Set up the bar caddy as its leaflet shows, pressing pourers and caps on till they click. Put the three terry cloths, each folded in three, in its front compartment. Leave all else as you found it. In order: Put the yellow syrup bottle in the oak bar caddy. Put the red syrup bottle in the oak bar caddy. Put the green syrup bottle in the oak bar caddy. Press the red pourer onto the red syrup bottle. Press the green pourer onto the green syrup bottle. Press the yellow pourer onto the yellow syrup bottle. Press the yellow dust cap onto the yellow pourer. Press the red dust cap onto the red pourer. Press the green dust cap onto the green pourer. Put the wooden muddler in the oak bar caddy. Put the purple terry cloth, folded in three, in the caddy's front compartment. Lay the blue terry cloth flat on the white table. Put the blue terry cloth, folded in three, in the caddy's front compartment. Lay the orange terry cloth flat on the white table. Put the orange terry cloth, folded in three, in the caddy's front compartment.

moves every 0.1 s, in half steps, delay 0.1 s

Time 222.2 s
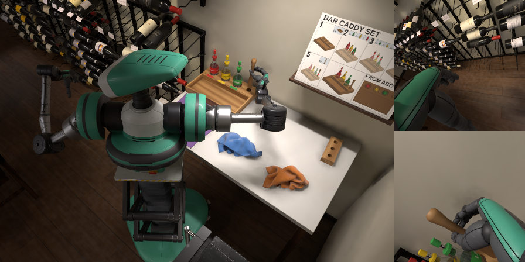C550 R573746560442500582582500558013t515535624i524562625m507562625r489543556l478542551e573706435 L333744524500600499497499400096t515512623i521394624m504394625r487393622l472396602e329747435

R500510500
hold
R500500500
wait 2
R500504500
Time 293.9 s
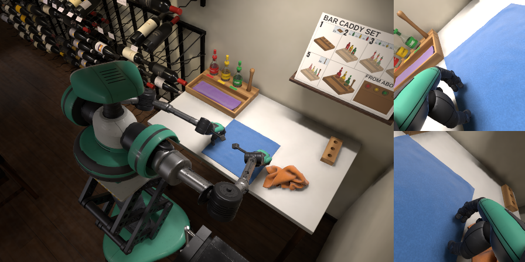C550 R566786430500600500564500577046t515516624i524578626m506578626r490540566l479539559e517701343 L521786468500600500436500423046t515484624i524423625m507422625r490460566l478461560e432736495

R500510500 L500510500
R500508500 L500508500
hold
hold
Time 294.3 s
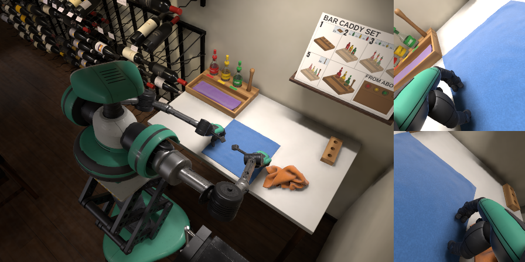C550 R566788430500600500564500577046t515516624i524578626m506578626r490540566l479539559e517702343 L521788468500600500436500423046t515484624i524423625m507422625r490460566l478461560e432737494

hold
R500500500
hold
R500502500 L500502500
R500506500 L500504500
R500508500 L500506500
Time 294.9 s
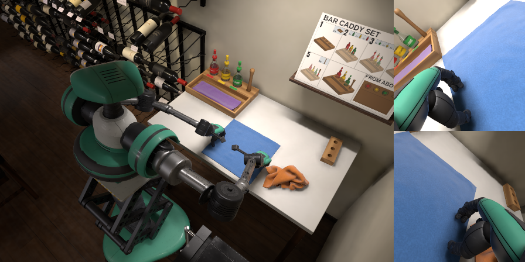C550 R566789430500600500564500577046t515516624i524578626m506578626r490540566l479539559e518702344 L521789468500600500436500423046t515484624i524423625m507422625r490460566l478461560e432737494

R500506500 L500506500
R499506498 L500506500
R499508498 L500506500
L500508500
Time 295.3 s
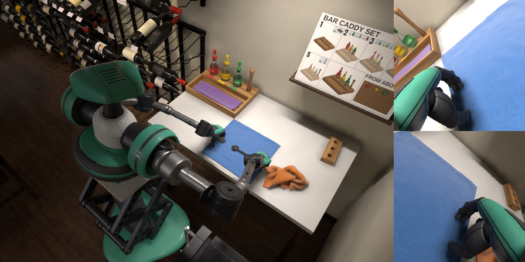C550 R566790430500600501564500577046t515516624i524578626m506578625r490540566l479539559e518702344 L521790468500600500436500423046t515484624i524423625m507422625r490460566l478461560e432738494

L500508500
hold
R500506500i500499499
Rm501499500 Lm500500501
hold
Rt500502500i500498500m500497500 Lt500498500i500502500m500502500
Rt500505500i500496501m500495500 Lt500495500i500505500m500505500
L500506500
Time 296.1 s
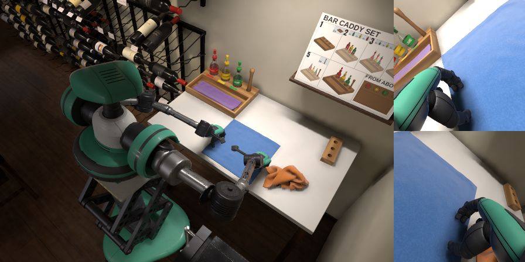C550 R566790430500600501564500577045t515516624i524576625m507576625r490540566l479539559e518703344 L521790468501600500436501423046t515484624i524423625m507423625r490460566l478461560e432738494

R499508498i500496500m500495500 Li500505500m500505500
Rt500505500i500494500m500495500 Lt500496500i500505500m500505500
Ri500494500m500495500 Lt500496500m500505500
Rt500505500i500495500m500495500 Lt500496500i500505500m500505500
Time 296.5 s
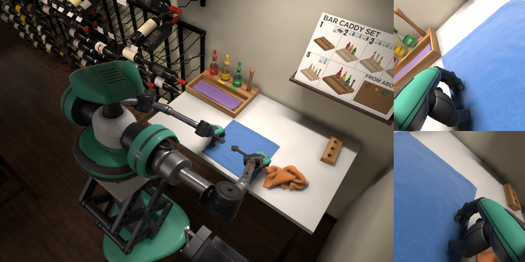C550 R566790430500600501564499577036t515520624i524571626m507570625r490540566l479539559e518703344 L521790468501600500436501423036t515480624i524429625m507429625r490460566l478461560e432738494

Rt500505500i500494500m500495500 Lt500495500i500505500m500505500
R502506499t500505500i500494500m500495500 L500508500t500495500i500505500m500504500
Rt500506500i500494500m500495500 Lt500495500i500505500m500504500
Rt500506499i500493499m500495500 Lt500495500i500505500m500504500
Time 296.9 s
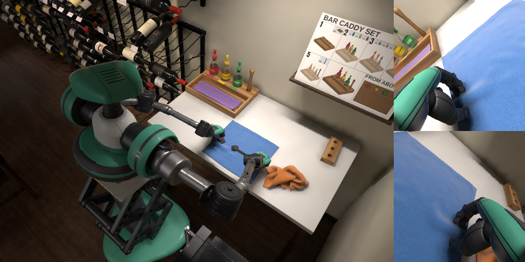C550 R566789430500600501564500577026t515523625i524565626m507564625r490540566l479539559e518703344 L521790468501600500436501423027t515476625i524434625m507434625r490460566l478461560e432738494

R500508500t500506499i500493499m500495500 L500506500t500494500i500505500m500504500
Rt500506500i500494500m500495500 Lt500494500i500505500m500504500
Ri500495500m500495500 Lt500494500i500505500m500504501
Rt500505500i500495500m500496500 Lt500494500i500506500m500504501
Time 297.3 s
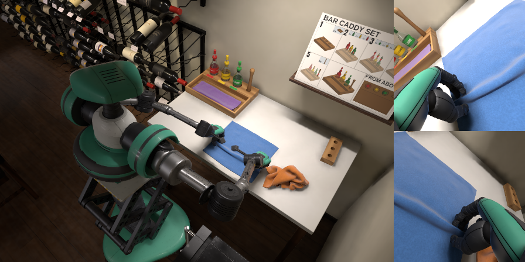C550 R566790430500600501564500577014t515529624i524558626m507558625r490540566l479539559e518703344 L521790468501600500436501423016t515471625i524440626m507439625r490460566l478461560e432738494

Rt500506500i500494500m500495500 Lt500494500i500506500m500505500
R501508497t501507500i500495500m500495500 Lt500494500i500506500m500506500
Rt501507499i499494499m500495500 Lt500493500i500506500m500506500
Rt500508499i499494498m500495500 Lt500493499i500506499m500506500
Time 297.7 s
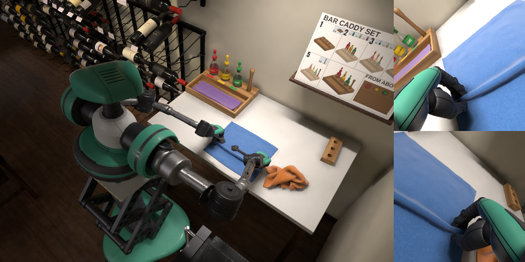C550 R566789430500600501564500577006t515532625i524552626m507553625r490540566l479539559e518703344 L521790468501600500436501423005t515465625i524446626m507445626r490460566l478461560e432738494

Rt500503499m499494500 Lt500498499i499501499m499507499
Rt501512497i498495498m499496498 Lt501487496i498507498m499506497
Rt503528489i496488495m498489493r500501498l500500498 Lt503471489i496513495m498512493r500499498l501499498
Rt505541480i494482491m498483488r500500497l501500497 Lt505458480i494520491m498518489r500500497
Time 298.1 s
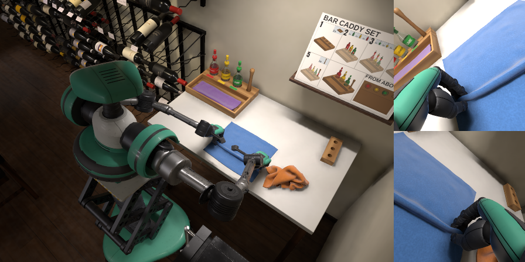C550 R566789430500600501564499577003t514532625i524550625m506551626r490540566l479539559e518703344 L521790468501600500436501423003t515466625i524449626m506447626r490460566l478461560e432738494

R501506497t506543477i493480490m498481488 L498506501t506455476i493521490m498520488r500500497l501499497
Rr500500497l501501497 Lm499519488r500500497
R500508500r500500497 Lr500500497l500500498
Rl500500498 L500508500r500500497l500500498
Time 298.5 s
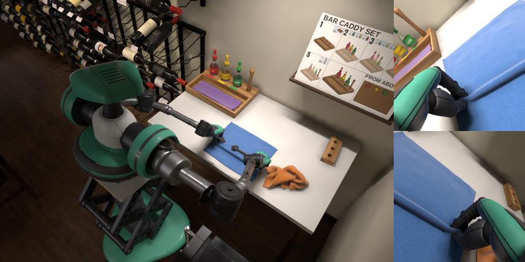C550 R566789430500600501564500577000t515534625i525549625m507551625r490540562l479540556e518703344 L521790468501600500436501423000t515464625i525450626m506448626r490460562l479460556e432738494

R499508498t506543478r500500497l500500498 Lm498520488r500500497l500500498
Rl500500498 L500506500l500499498
Rr500501497l500501498 Lr500499497l500499498
Ri492480490m497480487l500501498 L500508500l500499498
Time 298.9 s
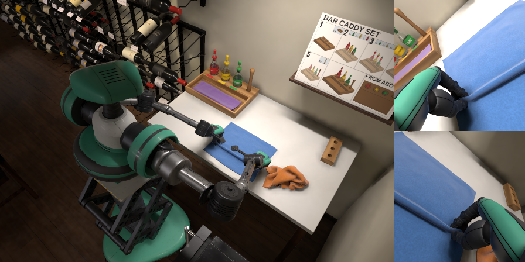C550 R566789430500600501564499577000t515535625i525549625m507551626r490540559l479540553e518703344 L521790468501600500436501423000t516464625i525450626m506448626r490460559l479460554e432738494

Lt505455476l500499498
Rt506543477r499501499l500501499 Lr500499499
Li492521489
Rr499501499 Lt505455475m498521487r499498499
Rr500502499
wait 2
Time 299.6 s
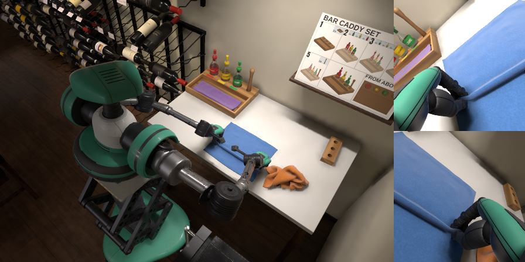C550 R566789430500600501564499577000t515535625i525549625m506551626r490543556l478541551e518703344 L521790468501600500436501423000t515463625i525449626m506448626r490457556l478458551e432738494

hold
hold
hold
hold
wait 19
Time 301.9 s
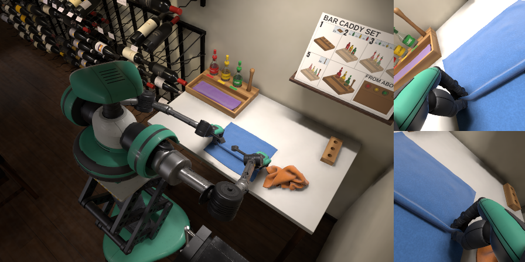C550 R566789430500600501564499577000t515535625i525549625m506551625r490543556l478541551e518703344 L521790468501600500436501423000t515463625i525449626m506448626r490457556l478458551e432738494

hold
hold
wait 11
R504492503 L504492503
R506478508 L506476508
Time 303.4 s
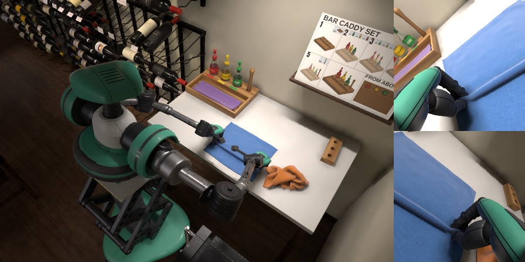C550 R566789430500600501564499577000t515535625i525549625m506551625r490543556l478541551e518703344 L521790468501600500436501423000t515463625i525449626m506448626r490457556l478458551e432738494

R508466512 L510462511
R509458513 L508458512e512468510
R510454515499500498500 L511456512e513458511
R514454518501500497500 L513454516502498499500e512462510
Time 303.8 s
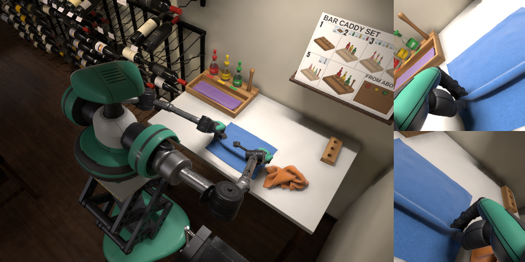C550 R568783432500600500564500577000t515535625i525549625m506551626r490543556l478541551e518702344 L523783470500600500436500423000t515463625i525449626m506448626r490457556l478458551e433734495

R516456523504500495500 L516456521504498498500e510470506
R518456527506498495500 L519456524507500496500e509466509
R520456530506498495500 L522452529506502495500e508456512
R522454534506500495500 L524454533506500495500e505462509
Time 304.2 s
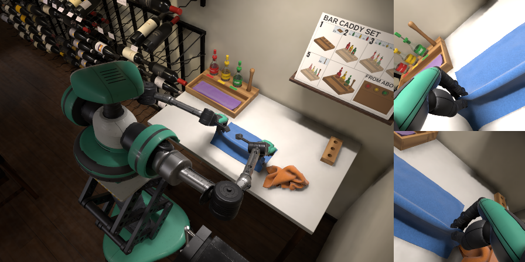C550 R571774437503600503563496577000t515535625i525549625m506551626r490543556l478541551e518702344 L526774474501600503437503423000t515463625i525449626m506448626r490457556l478458551e435727497

R523452535506500495500 L522452538506500495500e504470507
R522452538508500494500 L521452536508500494500e502474508
R519450537508500494500 L519450537507500492500e501468511
R515448537508500494500 L517448536507500492500e500456513
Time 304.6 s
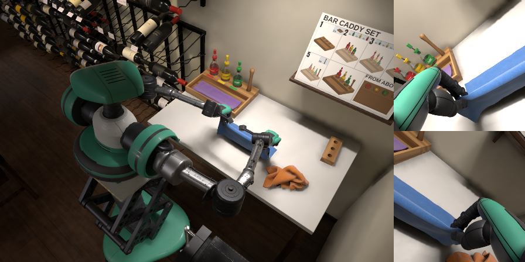C550 R576764444507599508563490577000t515535625i525549625m506551626r490543556l478541551e521704348 L531764482505600508436510423000t516463625i525449626m506448626r490457556l478458551e436719499

R510440537508500494500 L511442539508500494500e497454515
R506438537508500494500 L507438539508500494500
R503434541508500494500 L503434541506500495500e491464518
R502434542506500495500 L502432542506500495500e488450520
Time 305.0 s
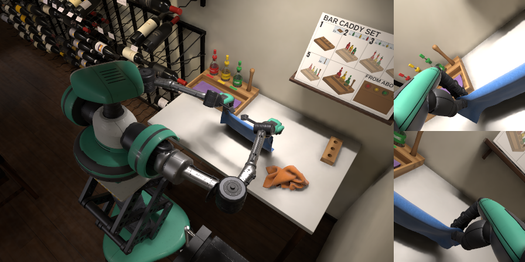C550 R579751454511598514562482576000t515535625i525549625m506551626r490543556l478541551e524706352 L534751491511598514437518424000t515463625i525449626m506448626r490457556l478458551e435709503

R499434546506500495500 L498434544508500494500e484452522
R494440546508500494500 L494438544508500494500e482464523
R488450547508500494500 L490448546508500494500
R482456548508500494500 L485456546506500495500
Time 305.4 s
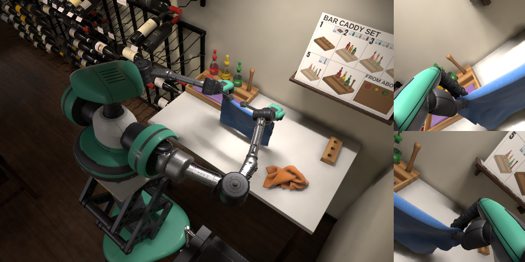C550 R579739462515597518562477575000t515535625i525549625m506551626r490543556l478541551e526707357 L534739500514597519438524425000t515463625i525449626m506448626r490457556l478458551e432702506

R477464550506500495500 L478464550506500495500
R473470552504500495500 L474470554504500495500
R469474557503500496500 L470474559503500496500
R465476563503500496500 L465476563503500496500e457490538
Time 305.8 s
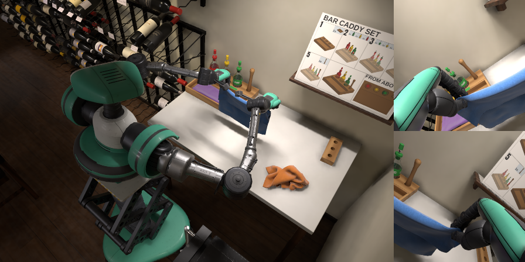C550 R575731473518596523561471574000t515535625i525549625m506551626r490543556l478541551e530709364 L530731510518596523439529426000t516463625i525449626m506448626r490457556l478458551e426699513

R463478567503500496500 L462478565504500498500e454490537
R460480566503500496500 L462478565504500498500
R459484564504500495500 L460482566504500498500
R461488563e508502554 L459486564504500495500
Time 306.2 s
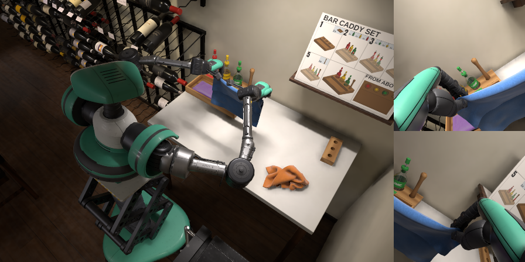C550 R567726487521595524560468573000t515535625i525549625m506551626r490543556l478541551e533712376 L523726524520595525440532427000t516463625i525449626m506448626r490457556l478458551e417698521

R460492561504500498500 L460492561
R461494559504500498500 L461496559504500498500
R462500556503500496500 L462500556
R464500552 L464498552502500499500
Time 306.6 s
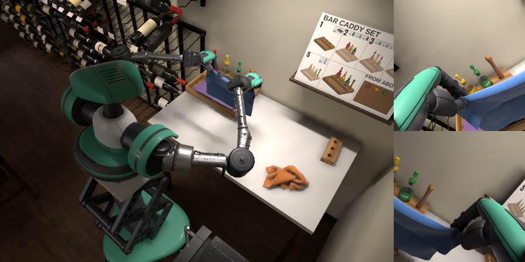C550 R559724500522594527560465572000t515535625i525549625m506551626r490543556l478541551e534713388 L514724537522594527440535428000t516463625i525449626m506448626r490457556l478458551e406699527

R463500551 L466500552
R462500549 L465500550
R464502548502500499500 L466500547
R468502546 L466500547502500499500
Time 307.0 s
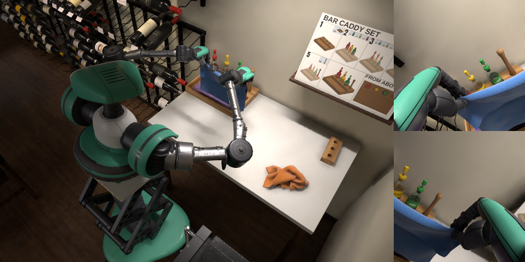C550 R551725511523593527559464572000t515535625i525549625m506551626r490543556l478541551e533714399 L507724548522593528440536428000t516463625i525449626m506448626r490457556l478458551e397701530

R468504543e493496542 L468504543
R469504541 L469504541
R470504538 L470504538
R473506534 L471504535
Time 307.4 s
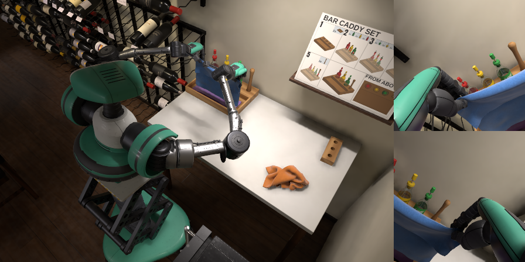C550 R545725520523593528559463572000t515535625i525549625m506551626r490543556l478541551e532714409 L500725558523593529440536428000t516463625i525449626m506448626r490457556l478458551e390702532

R474506532502500499500 L475506533501500497500
R476504528 L477506530
R486504516 L484504517
hold
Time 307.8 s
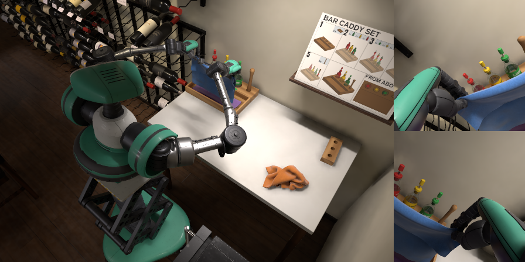C550 R539727527524593529559463572000t515535625i525549625m506551626r490543556l478541551e529715416 L495726565523593529441537429000t516463625i525449626m506448626r490457556l478458551e384704533

hold
hold
R500498500
hold
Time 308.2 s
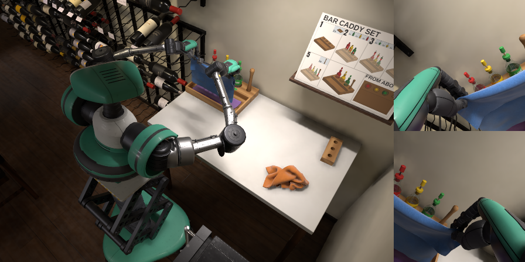C550 R539727528524593529559463572000t515535625i525549625m506551626r490543556l478541551e529715416 L494726565524593529441537429000t516463625i525449626m506448626r490457556l478458551e383704533

hold
L500498500
hold
hold
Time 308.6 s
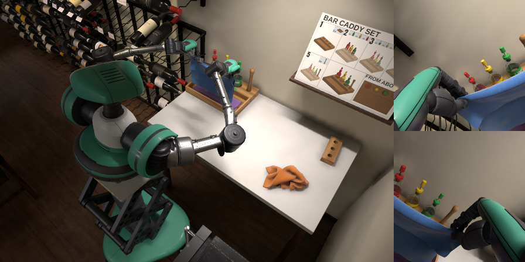C550 R539727528524593529559463572000t515535625i525549625m506551626r490543556l478541551e529715416 L494726566523593529441537429000t516463625i525449626m506448626r490457556l478458551e383704533

R500502500 L500504500e500494500
R502506499 L499508503
R504510498 L497510504
R504512498 L499512503
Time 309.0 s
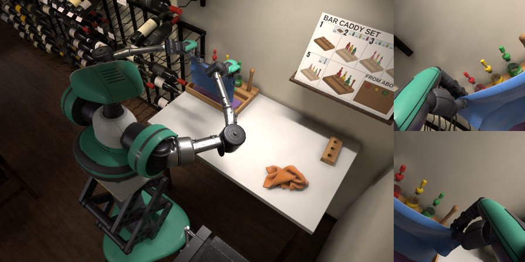C550 R539728528524593529559463572000t515535625i525549625m506551626r490543556l478541551e529715416 L494727566524593529441537429000t516463625i525449626m506448626r490457556l478458551e383703533

R503512501 L498514501
R503510501 L498514501
R503508501 L499510503
R504508498 L501508502
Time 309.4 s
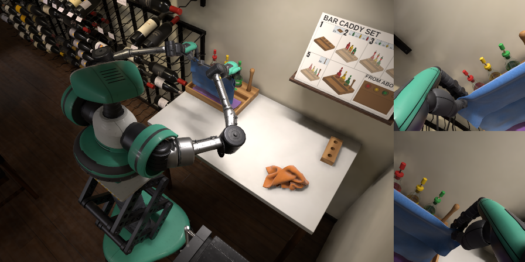C550 R540730528524593529559463572000t515535625i525549625m506551626r490543556l478541551e529717416 L494730566523593529441537429000t516463625i525449626m506448626r490457556l478458551e382705533

hold
hold
hold
hold
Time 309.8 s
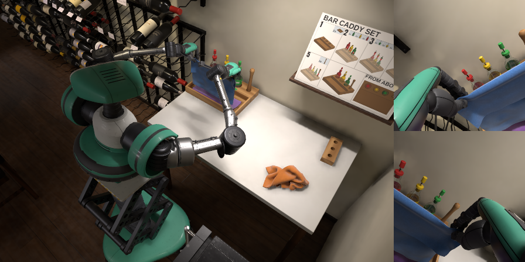C550 R540731528524593529559463572000t515535625i525549626m506551626r490543556l478541551e529717415 L494731567524593529441537429000t516463625i525449626m506448626r490457556l478458551e382705533

hold
L497498499
hold
hold
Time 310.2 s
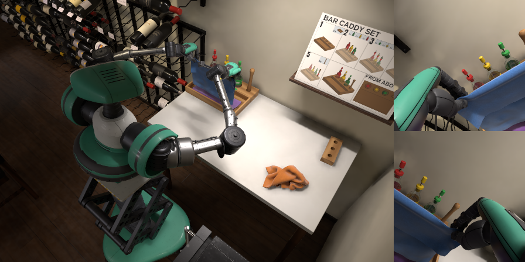C550 R540731528524593529559463572000t515535625i525549626m506551626r490543556l478541551e529717415 L494731567524593529441537429000t516463625i525449626m506448626r490457556l478458551e382705533

hold
hold
hold
hold
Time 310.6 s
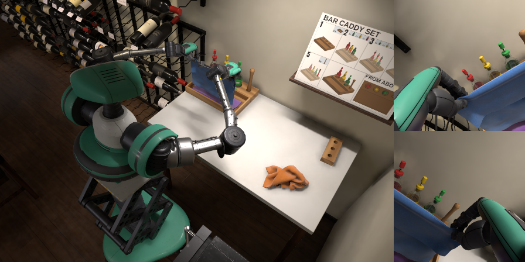C550 R540731528524593529559463572000t515535625i525549626m506551626r490543556l478541551e529717415 L494731567524593529441537429000t516463625i525449626m506448626r490457556l478458551e382705533

hold
hold
hold
R502508499 L502508499
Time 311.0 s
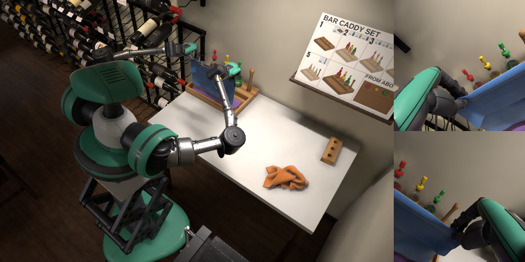C550 R540731528524593529559463572000t515535625i525549626m506551626r490543556l478541551e529717415 L494731567524593529441537429000t516463625i525449626m506448626r490457556l478458551e382705533

R504518498 L504518498
R506524499502502499500 L504526500
R505526502 L505526502
R506528503 L505526506502500499500
